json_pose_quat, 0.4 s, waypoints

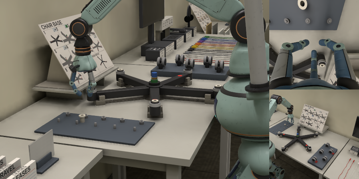R 560 106 92, -2 -1 -100, 86 -51 -1, 33, tips 0 -24 146, 21 12 147, -21 12 147. Base. Camera -199 1598 582, 34 -90 -28, -94 -34 -2
{"arm": {"position": [0.560, 0.106, 0.092], "rotation": [0.000, 0.869, 0.494, -0.010], "gripper": 0.033, "thumb": [0.000, -0.024, 0.146], "index": [0.021, 0.012, 0.147], "middle": [-0.021, 0.012, 0.147]}, "base": [0.000, 0.000, 0.000]}

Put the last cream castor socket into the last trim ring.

{"arm": {"position": [0.530, 0.209, 0.060], "rotation": [-0.003, 0.865, 0.501, -0.004], "gripper": 0.032, "middle": [-0.021, 0.011, 0.147]}}
